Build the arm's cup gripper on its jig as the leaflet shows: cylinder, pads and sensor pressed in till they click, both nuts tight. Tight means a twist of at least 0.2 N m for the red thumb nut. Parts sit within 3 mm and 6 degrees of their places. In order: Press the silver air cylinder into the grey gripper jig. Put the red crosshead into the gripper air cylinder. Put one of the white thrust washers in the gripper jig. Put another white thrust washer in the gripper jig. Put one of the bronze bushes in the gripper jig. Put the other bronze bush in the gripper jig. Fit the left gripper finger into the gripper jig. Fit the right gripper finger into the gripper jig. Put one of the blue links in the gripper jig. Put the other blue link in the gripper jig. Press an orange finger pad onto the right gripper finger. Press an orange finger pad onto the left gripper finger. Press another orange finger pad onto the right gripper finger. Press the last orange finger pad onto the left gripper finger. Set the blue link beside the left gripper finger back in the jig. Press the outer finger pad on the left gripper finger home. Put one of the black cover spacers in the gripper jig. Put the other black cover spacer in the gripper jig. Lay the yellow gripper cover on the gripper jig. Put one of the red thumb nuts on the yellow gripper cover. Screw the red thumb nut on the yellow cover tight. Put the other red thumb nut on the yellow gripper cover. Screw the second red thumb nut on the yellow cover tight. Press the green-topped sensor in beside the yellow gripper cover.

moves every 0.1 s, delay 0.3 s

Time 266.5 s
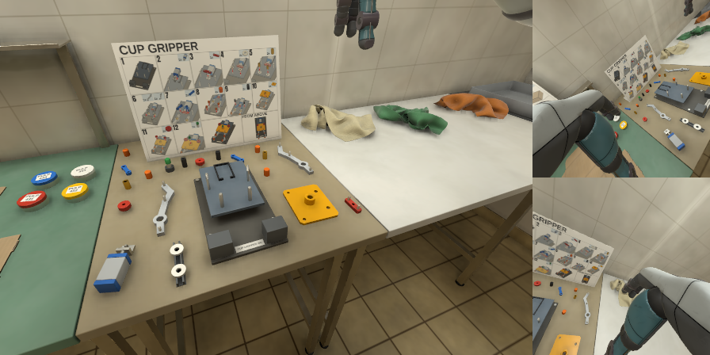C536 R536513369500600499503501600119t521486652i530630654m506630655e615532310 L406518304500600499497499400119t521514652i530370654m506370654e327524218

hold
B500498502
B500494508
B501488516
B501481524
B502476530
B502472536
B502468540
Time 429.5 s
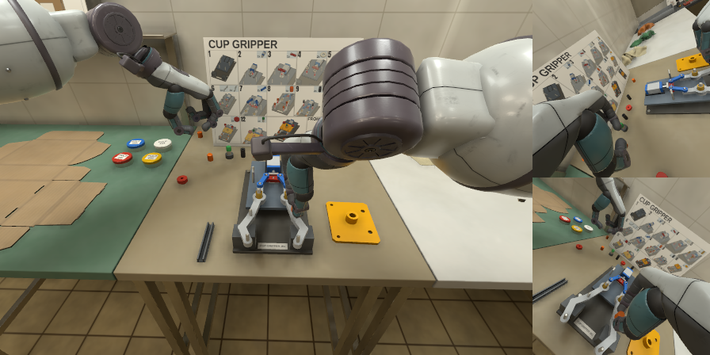C536 R513576334501600499486501599001t522543653i525574655m509556579e632533297 L456570392499600500417499445008t524462634i526422635m508446593e361520294

R500500500
hold
Rt502511497i501489497
R500503500t502519494i502482494m500500501
R500505500t503522492i503478492
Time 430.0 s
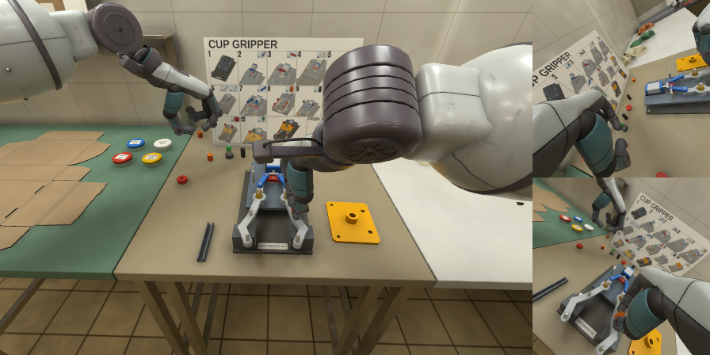C536 R514577334500600499486501599001t522543653i525574655m509556579e632534296 L456570392499600500417499445008t524462634i526422635m508446593e361520294

R500504500t503523492i504477492m501500500
Rm500500499
Ri504477491
hold
hold
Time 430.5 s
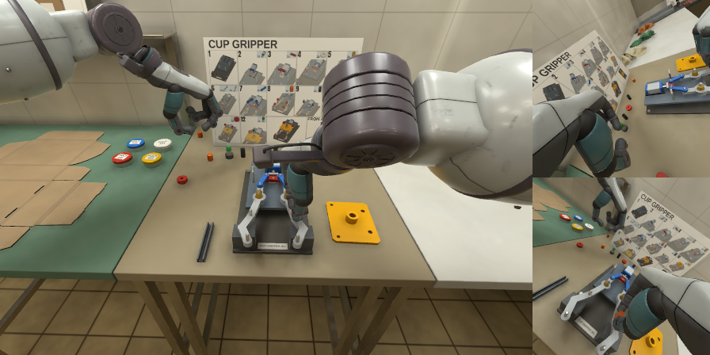C536 R513579334500600499486501599000t523544653i524573655m509556579e632535296 L456570392499600500417499445008t524462634i526422635m508446593e361520294

R500503500
R500507500
R500508500
R500508500
hold
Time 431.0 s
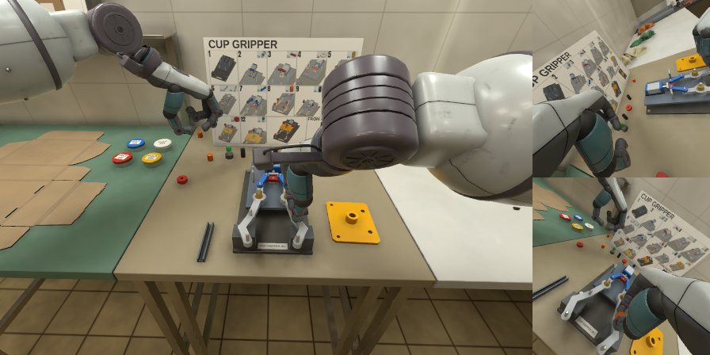C536 R513580334500600499486501599000t523543653i524572655m509556579e632535296 L456570392499600500417499445008t524462634i526422635m508446593e361520294

hold
R500508500
R500509500
Rt502523491
hold
L500501501
hold
R500508500
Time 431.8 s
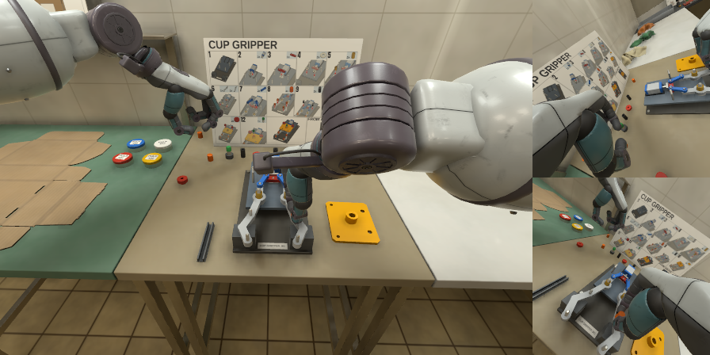C536 R513580334500600500486500599000t522543653i524572654m509556579e633536297 L456570392499600500417499445008t524462634i526422635m508446593e361520294

R500505500
R500502500
R500499500
R500496500
Re499494500
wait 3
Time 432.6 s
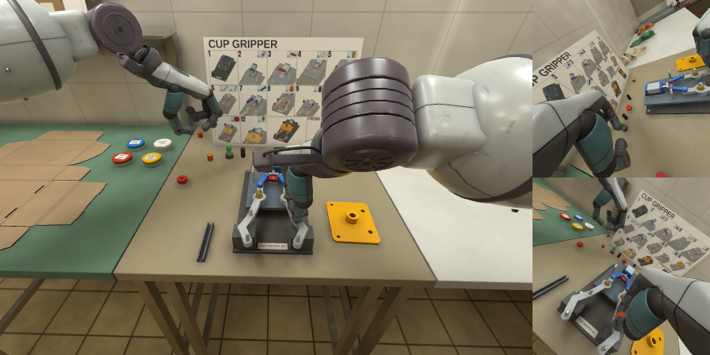C536 R513579334500600499486501599000t522543653i524572655m509556579e632535296 L456570391499600500417499445008t524462634i526422635m508446593e361520293

R500499500
hold
R500502500
R500504500
hold
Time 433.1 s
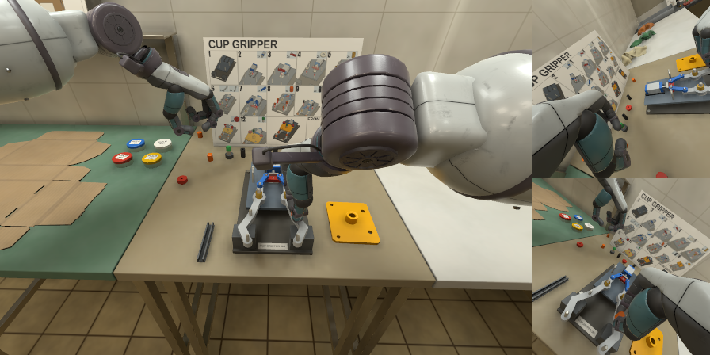C536 R513579334500600499486501599000t522543653i524572655m509556579e632534296 L456570391499600500417499445008t524462634i526422635m508446593e361520293

Rt501517494i503483494
Rt500506498i501494498
Rt500499500i500501500
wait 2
Rt500499500i500501500
Rt500498500i499503500
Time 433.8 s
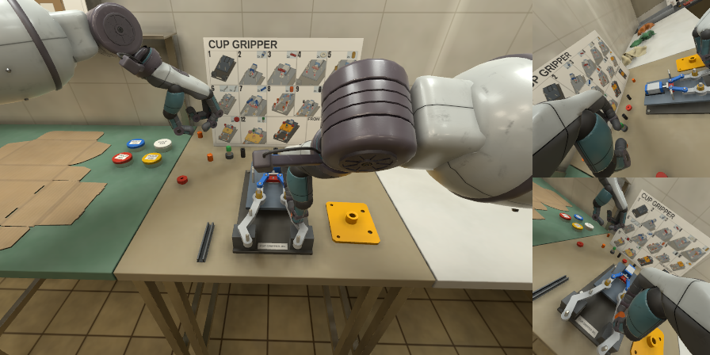C536 R513580334500600499486501599003t522541653i524574655m509556579e632535296 L456570391499600500417499445008t524462634i526422635m508446593e361520294

Rt500495500i499505500m500499503
Ri499505500m500500505
Ri500503500m500499510
hold
Rm500501505
Rm500500503
Rm500500503
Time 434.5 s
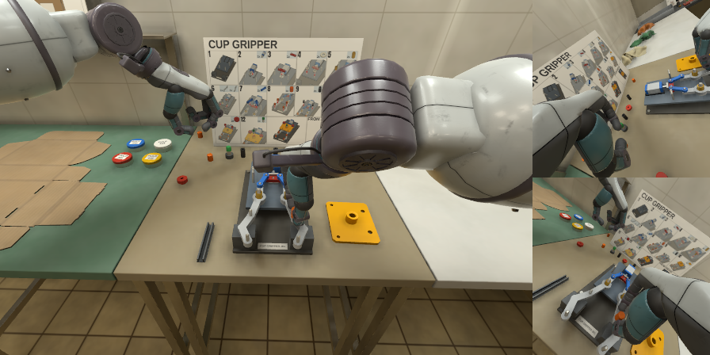C536 R513580334500600499486501599011t522536653i523580655m509555585e632535296 L456570391499600500417499445008t524462634i526422635m508446593e361520294

hold
R500499500t499498500i499502500m500500502
R501492500
R502485503500501500500t500498500
R506483516500507500500i500501500
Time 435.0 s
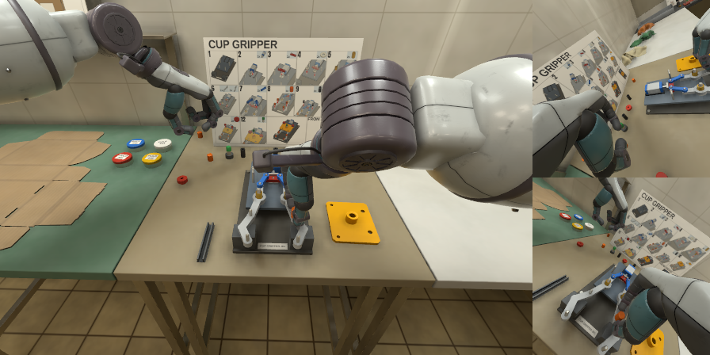C536 R513580334500600499486501599011t522536653i523580655m509554592e632535296 L456570391499600500417499445008t524462634i526422635m508446593e361520294

R510485531500513500500e493489505
R514491544500518500500e492492507
R517497551500521500500e490498509
R519500553500522499500e487498511
R519500554501522499500e483497513
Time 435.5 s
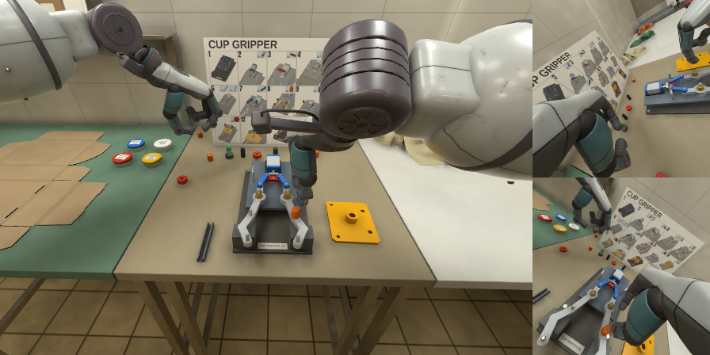C536 R517573343500600499499501600014t522534653i523582655m509554593e631531297 L456570391499600500417499445008t524462634i526422635m508446593e361520294

R519500554501523499500e482499514
R519500554501523499500e480499515
R519500554502522499500e479499515
R519500554502522499500e476498516
R518500554501523499500e473498517
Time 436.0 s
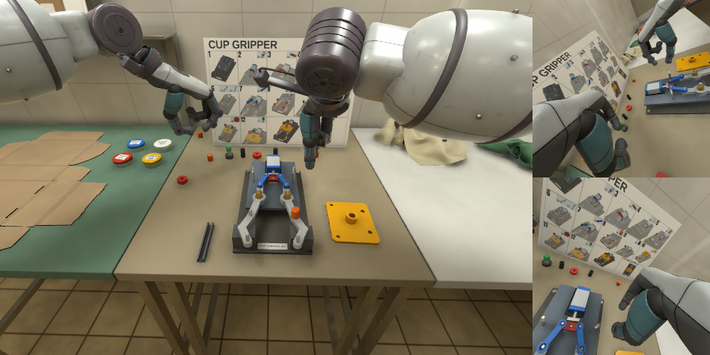C536 R527573371500600498540502592014t522534653i523582655m509554593e624530303 L456570391499600500417499445008t524462634i526422635m508446593e361520294

R518502552501522499500e470499518
R515512543501518499500e476506514
R511522531502513499500e483511510
R506524517502507499500e490510506
R502519506
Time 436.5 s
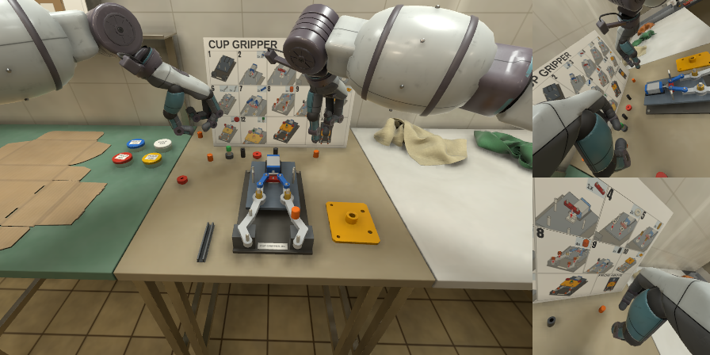C536 R537573399500600497573502569014t522534653i523582655m509554593e610530312 L456570391499600500417499445008t524462634i526422635m508446593e361520294

R500510500
R500504499
hold
hold
R498507503
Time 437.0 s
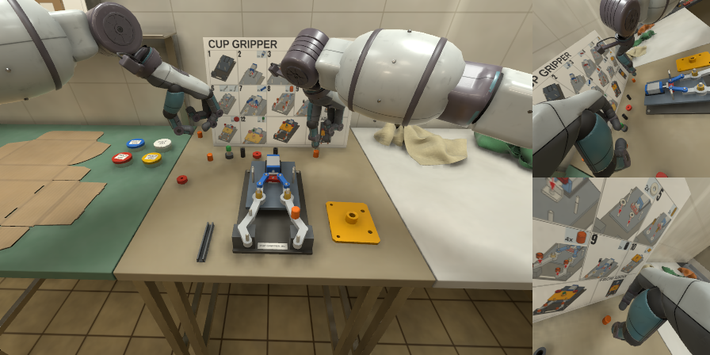C536 R539582406500600499578501562014t522534653i523582655m509554593e605534315 L456570391499600500417499445008t524462634i526422635m508446593e361520294

R496514505
R495519505
R496520505
R498517504
R499513501
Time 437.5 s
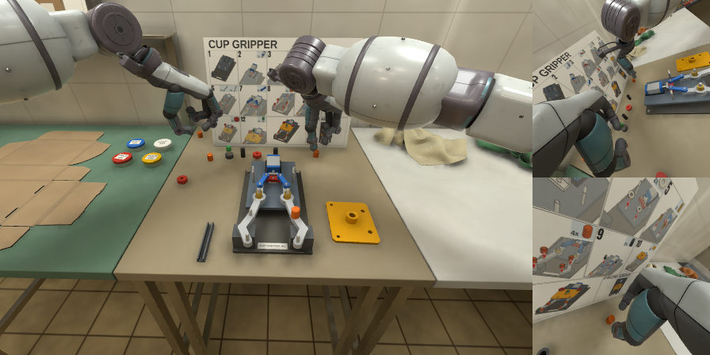C536 R538586407500600499578500562014t522534653i523582655m509554593e605536316 L456570391499600500417499445008t524462634i526422635m508446593e361520294

R500507500
R500502500e500498500
hold
Rt500502500i500498500
Rt500505500i501495500
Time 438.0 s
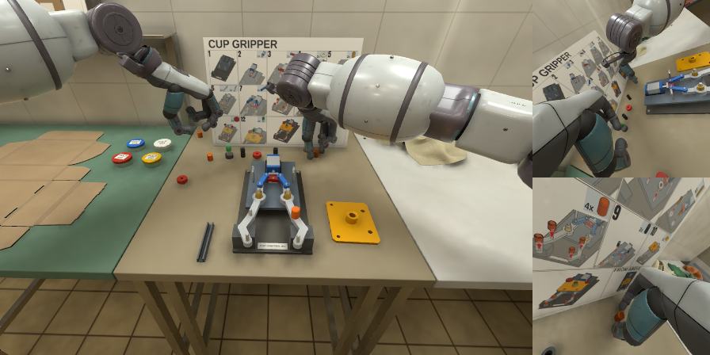C536 R537593408500600499578500562014t522534653i523582655m509554593e603540316 L456570391499600500417499445008t524462634i526422635m508446593e361520293

hold
Rt500504500i501495500
Rt500504500i500495500
Ri500495500
Rt499504500i500495500
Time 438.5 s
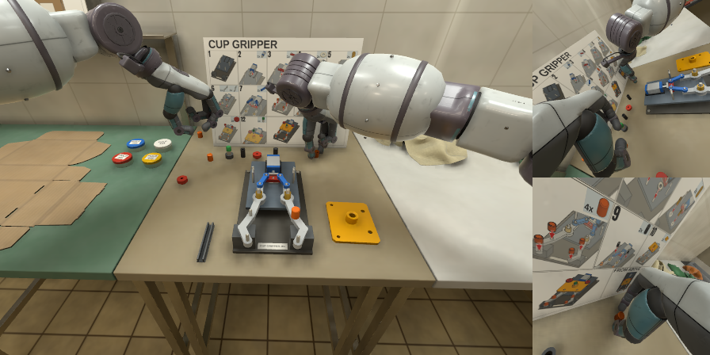C536 R537593408500600499578500562007t522538653i524577655m509554593e603539316 L456570391499600500417499445008t524462634i526422635m508446593e361520293

Rt500501499i501498499
Rt500504498i501495498m500500498
Rt501508497i501492497m500499496
Rt501508498
Rm500500496
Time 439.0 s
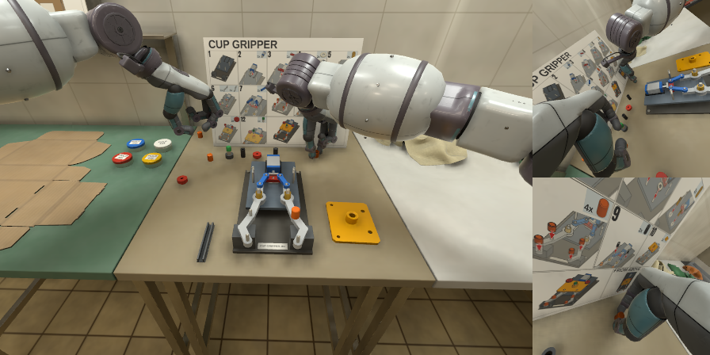C536 R537593408500600499578500562003t521540653i524574655m509554593e603539316 L456570391499600500417499445008t524462634i526422635m508446593e361520294

Rm500500496
Rm500500496
Ri501492498m500500496
Rt501508498m500500496
R500497500m500500496
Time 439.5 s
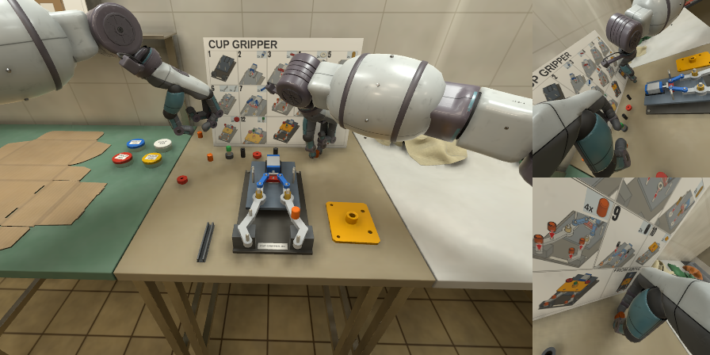C536 R537593408500600499578500562001t522541652i524573655m509554586e603539316 L456570391499600500417499445008t524462634i526422635m508446593e361520294

R500494500m500500496
R500491500
R500488500m500501498
R500483500
R500478500
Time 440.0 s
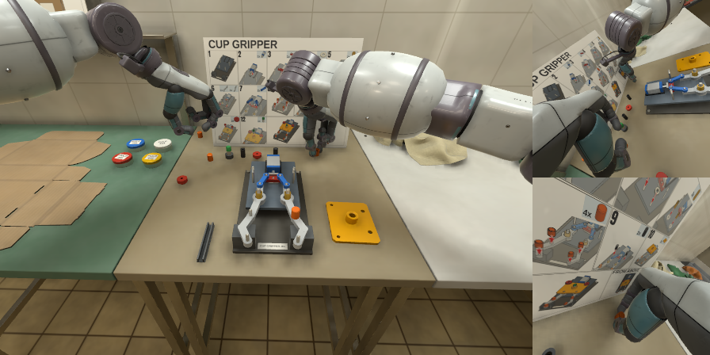C536 R537591408500600499578500562001t522542652i524573655m509554580e603539316 L456570391499600500417499445008t524462634i526422635m508446593e361520293

R499468499e500482499
R497459496500499500500e501477498
R491460485500494500500e505479496
R484469472500489500500
R478482463500485500500
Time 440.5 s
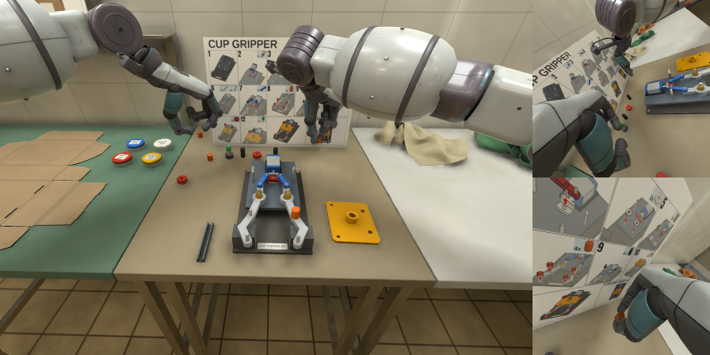C536 R537579408500600499578500562002t522542652i524573655m509555579e603533316 L456570391499600500417499445008t524462634i526422635m508446593e361520293

R474495457499482500500e515498492
R473502455499481500500e515500492
R472501455499481500500e513501493
R472501454499482500500e511501494
R472500454499482501500e508499495
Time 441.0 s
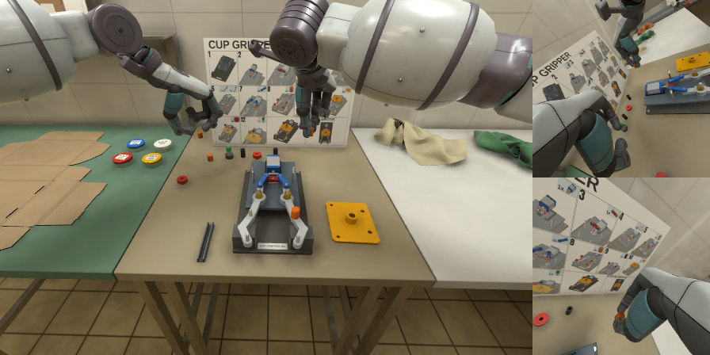C536 R526568391501600500560500580002t522542652i524573655m509555579e609527313 L456570391499600500417499445008t524462634i526422635m508446593e361520294

R473501454499481501500
R473501455498481500500
R472501455498481500500
R471501455499482501500e500499500
R472501454499482501500
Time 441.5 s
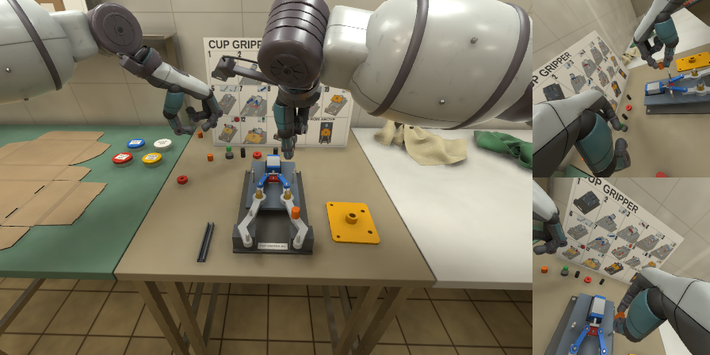C536 R512568366501600501530499596002t522542652i524573655m509555579e614527310 L456570391499600500417499445008t524462634i526422635m508446593e361520294

R473501455499481500500
R475508459499483500500
R479514466498486501500e494508504
R487518480498491501500e498509502
R495517493e499510501
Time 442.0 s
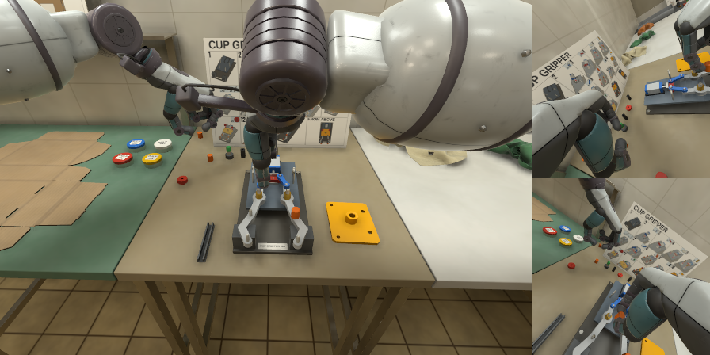C536 R497568342501600501496499600002t522542652i524573655m509555579e613528311 L456571392499600500417499445008t524462634i526422635m508446593e361520294

R499511499e500507500
Re501501499
hold
hold
R500503500502500501500
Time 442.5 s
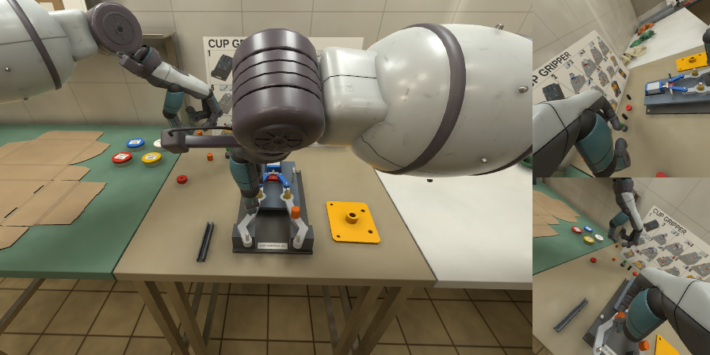C536 R492575335500600499485501599002t522542652i524573655m509555579e611531311 L456570391499600500417499445008t524462634i526422635m508446593e361520293

R500504500503500501500
R500506499
R500506499501500500500
R500504500
hold
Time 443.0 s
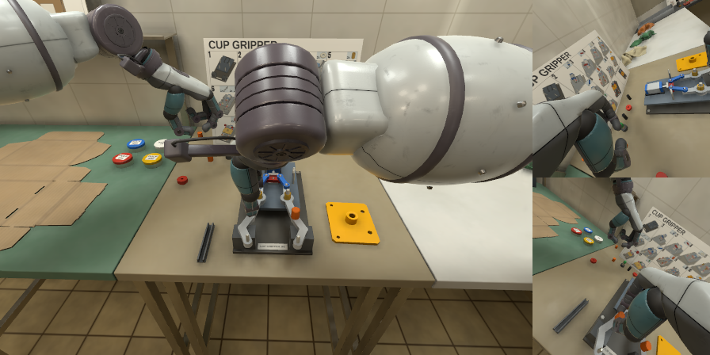C536 R492576335499600502485498599002t522542652i524573655m509555579e612532311 L456571392499600500417499445008t524462634i526422635m508446593e361520294

hold
hold
R500503500t502513496i502486495m500500501
R500506500t503520493i504479491
R500505500t503521493i504479491m500501500
Rt503521493i504479492
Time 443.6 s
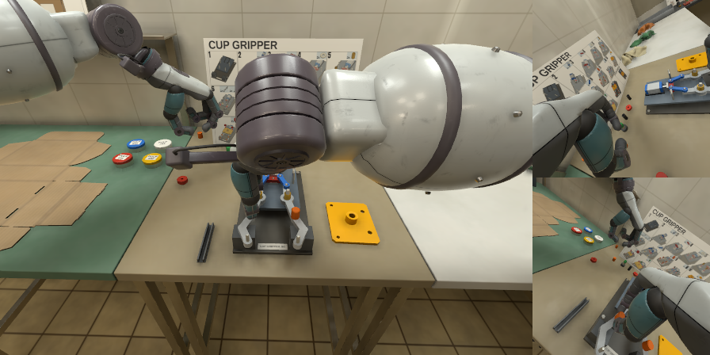C536 R492578335499600502485497599002t522542652i524573655m509555579e612533311 L456571392499600500417499445008t524462634i526422635m508446593e361520294

hold
Rt503522493
Rt503519494i502482493
Rt502511497i500489496m500500499
R500501500t503508498i500492497
